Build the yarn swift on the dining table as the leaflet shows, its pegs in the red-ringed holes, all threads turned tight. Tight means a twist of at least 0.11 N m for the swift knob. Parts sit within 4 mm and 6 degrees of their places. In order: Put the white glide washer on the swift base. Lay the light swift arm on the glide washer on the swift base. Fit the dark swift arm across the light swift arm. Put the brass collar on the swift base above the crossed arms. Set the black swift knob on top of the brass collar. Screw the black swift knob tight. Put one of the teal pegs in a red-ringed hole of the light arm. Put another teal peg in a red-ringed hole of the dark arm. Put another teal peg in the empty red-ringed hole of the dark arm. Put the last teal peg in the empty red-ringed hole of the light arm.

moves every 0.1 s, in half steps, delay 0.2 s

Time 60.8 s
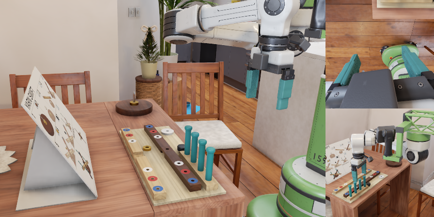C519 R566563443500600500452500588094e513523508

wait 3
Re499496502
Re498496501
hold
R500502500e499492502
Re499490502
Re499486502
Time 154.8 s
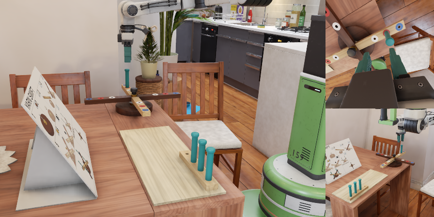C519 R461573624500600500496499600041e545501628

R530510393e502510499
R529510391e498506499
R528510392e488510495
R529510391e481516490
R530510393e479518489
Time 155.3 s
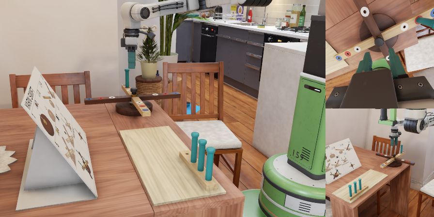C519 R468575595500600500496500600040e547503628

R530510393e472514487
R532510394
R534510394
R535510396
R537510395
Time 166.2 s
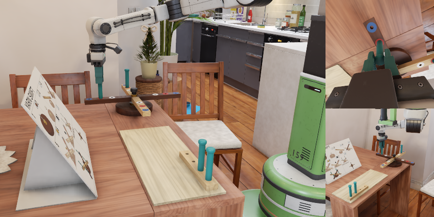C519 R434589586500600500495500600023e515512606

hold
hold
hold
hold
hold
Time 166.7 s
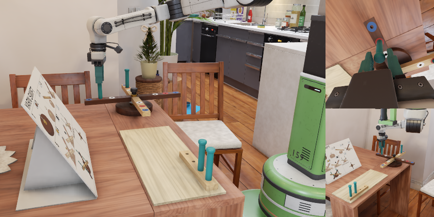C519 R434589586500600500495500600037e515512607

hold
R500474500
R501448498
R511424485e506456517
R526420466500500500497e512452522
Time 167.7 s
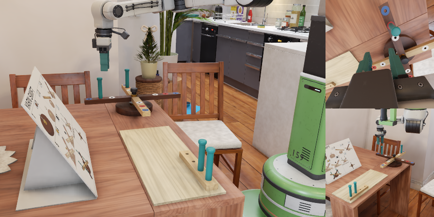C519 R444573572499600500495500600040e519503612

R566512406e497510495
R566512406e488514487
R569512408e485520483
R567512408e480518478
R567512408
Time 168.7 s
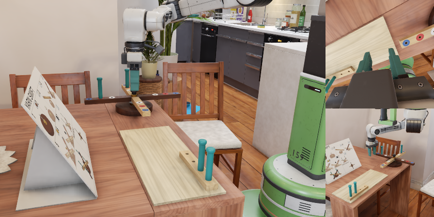C519 R479579524500600500495500600040e513513604

R567512408
R567510408
R569512408
R567512408e466532410
R567512408e468526403
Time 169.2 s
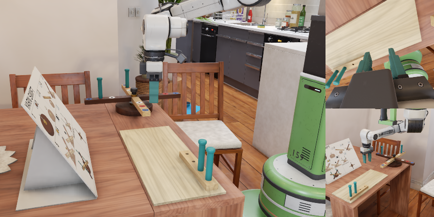C519 R496582500500600500495500600040e502520587

R567510408e474526399
R567510408e480528398
R566510406e486530392
R566512406e494526388
R565512409e500524390
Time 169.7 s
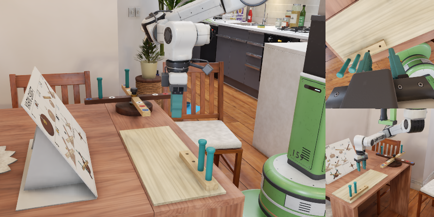C519 R513585475500600500495500600040e495528562

R563510415e506520397
R551508433e510516419
R535504452e510508442
R518502475
hold
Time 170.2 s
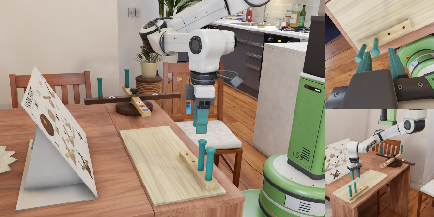C519 R529588454500600500495500600040e495534534

hold
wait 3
R499500502
hold
hold
hold
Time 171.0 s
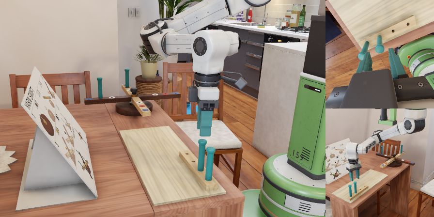C519 R530588452500600500495500600040e496534531

R500516500
R499532498
R499542498
R500540500
R501534502
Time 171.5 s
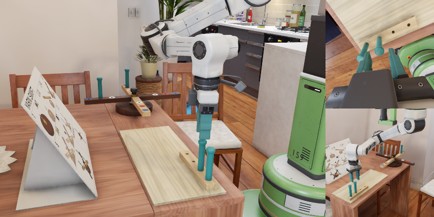C519 R530591452500600500495500600040e497536531

R500524500
R500514500
hold
hold
R500498500500500500475
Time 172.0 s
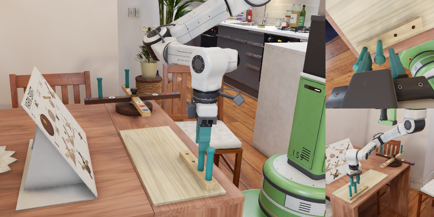C519 R530599452500600500495500600040e499540532

hold
hold
hold
hold
hold
hold
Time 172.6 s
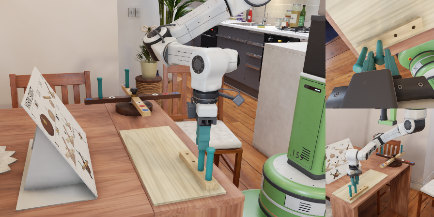C519 R530599452500600500495500600023e499540532

R500500500500500500491
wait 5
R500474500e491484496
R497452505e485474500
R478446528e481470530
R458456554e481472563
R439470574e486474590
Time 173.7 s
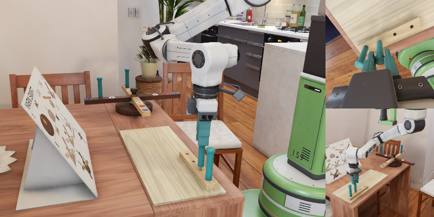C519 R529594453500600500495500600023e497537532

R433484584e494476603
R430490589e499476608
R430490589e505474606
R430490589e512472602
R430492589e517470599
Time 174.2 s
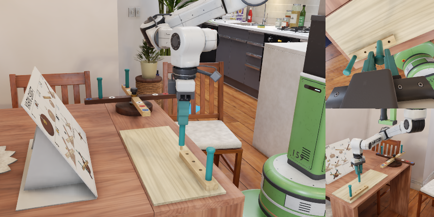C519 R515587471500600500495500600023e494530555

R431492590e523470595
R433490592e528470592
R440488594e533470588
R445490597e539470585
R452490601e545470585
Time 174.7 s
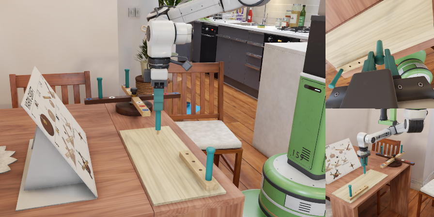C519 R497585495500600500495500600023e500523581

R459490606e550470582
R470490607e558472580
R477490609e563472576
R488490611e569472573
R496490613e574472570
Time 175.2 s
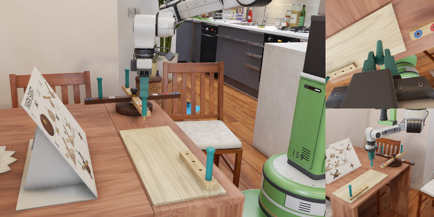C519 R485583521500600500495500600023e512515603

R506488612e582472568
R515488612e586470562
R522490610e594472558
R528490608e596470551
R534492607
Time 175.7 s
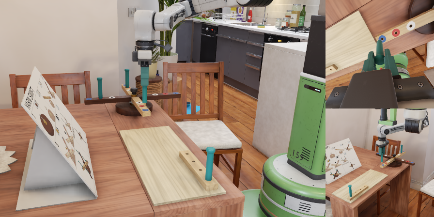C519 R485580551500600500495500600023e533508621

R538490606
R540490607
R538490608
R538492606
R540492605e587466510
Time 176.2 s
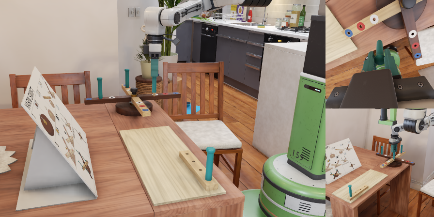C519 R494578579500600500495500600023e559501632

R539500601
R534510592
R522528560
R510538530
R502528508
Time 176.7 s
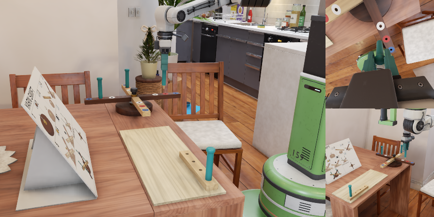C519 R504577605500600499495501600023e581495634

hold
hold
hold
R500506500
R500514500
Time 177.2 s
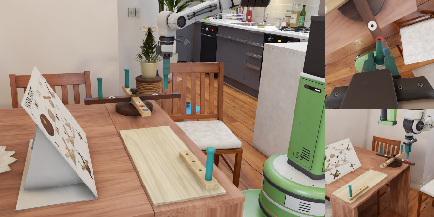C519 R505583609500600500495500600023e583498634

R502518499499500504500
R504518501498500507500
R509516502496500509500
R507516502496500509500
R504518501
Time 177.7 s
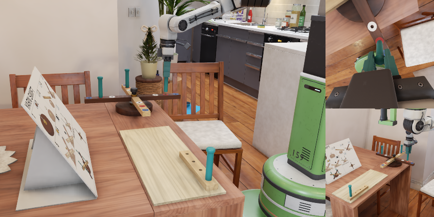C519 R506586609497600499495501600023e585501634

R502520499
R500522500
R500520500
R500514500
hold
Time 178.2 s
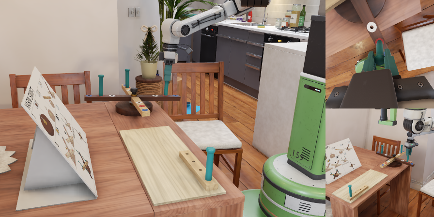C519 R506591610493600497495502600023e589505633

R500506500500500500500
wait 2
R499498498501502498500
R497490497502502493500
R493486496504500491500e464478505
R491484498503500489520
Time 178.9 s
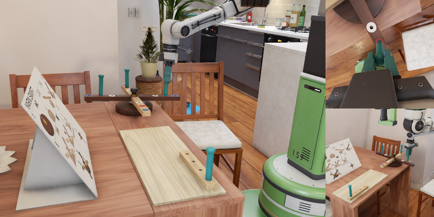C519 R506591610494600498496502600023e589506633

R496488499
hold
hold
hold
hold
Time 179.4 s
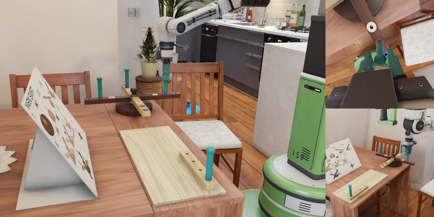C519 R505589609500600500496500600040e583502634

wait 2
R500474500
R499446498
R498418492
R493408481500500500497
R483432449e469460500
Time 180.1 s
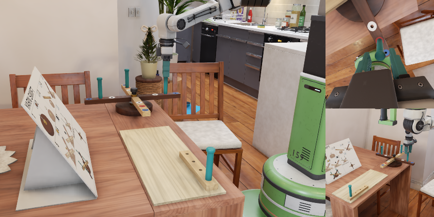C519 R505583609500600500496500600043e583499634

R473472414e438484500
R466500393e417512499
R465508389e407522493
R465510389
R465512389
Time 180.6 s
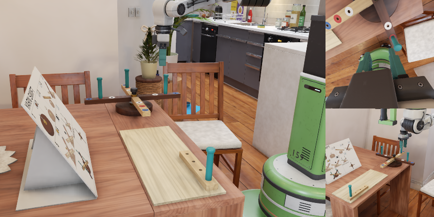C519 R500570593500600500496500600040e573492634

R465512391
R465512391
R467510391
R471510388
R477512388e400524441
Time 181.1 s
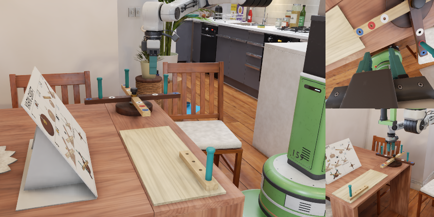C519 R490573565500600500496500600040e546499628

R485512386e405522436
R493512386e411526430
R499512386e419530426
R508512386e424528421
R516512386
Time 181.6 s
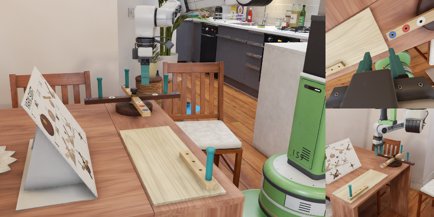C519 R485577535500600500496500600040e520506613

R525512388
R531512391
R540512392e449526408
R546512397e454520404
R552512400
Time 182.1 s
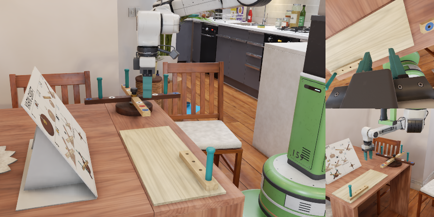C519 R490580506500600500496500600040e502514590

R559512402
R566510404
R569510408e482524397
R569510410e487522396
R569510410e495522394
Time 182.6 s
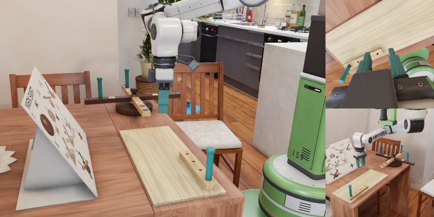C519 R504583479500600500496500600040e493522564

R569510410e503524392
R569512410e509520390
R570512411e515518393
R565508415e521514399
R553506433e521510420
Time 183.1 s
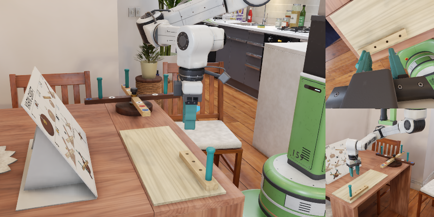C519 R522586455500600500496500600040e492527536

R537506453
R519504477
R506500492
hold
R500498500
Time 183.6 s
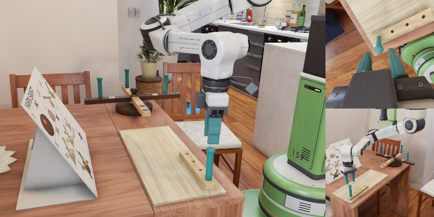C519 R534588440500600500496500600040e496530517

hold
R500508500
R500524500
R498538501
R498542501
R500538500
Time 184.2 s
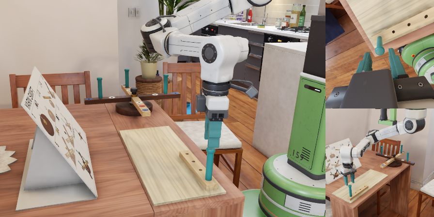C519 R534591440500600500496500600040e497531517

R500530500e504508501
R500520500
hold
hold
hold
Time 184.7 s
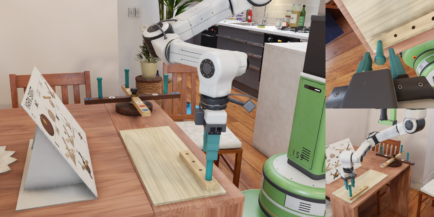C519 R534599440500600500496500600040e499534518

R500498500500500500475
hold
hold
hold
hold
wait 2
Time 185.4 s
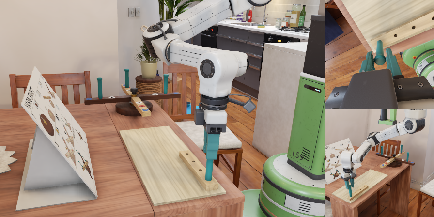C519 R534599440500600500496500600025e499534518

hold
R500500500500500500491
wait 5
R500474500
R500450506
R486446535
R470456566e472476567
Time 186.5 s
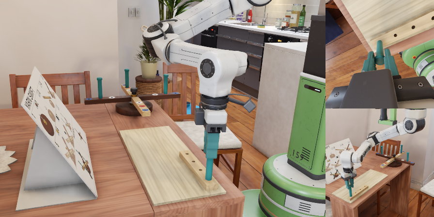C519 R534598440500600500496500600023e498534518

R460470591e471478596
R456484602e479484611
R455490605e490486618
R454492607e496482621
R454490607e505478621
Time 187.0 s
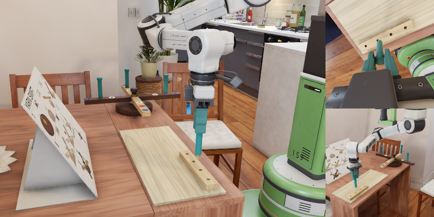C519 R526588457500600499496501600023e493529536

R453492605e512476625
R455490605e519468621
R455490607
R455490605
R453492605
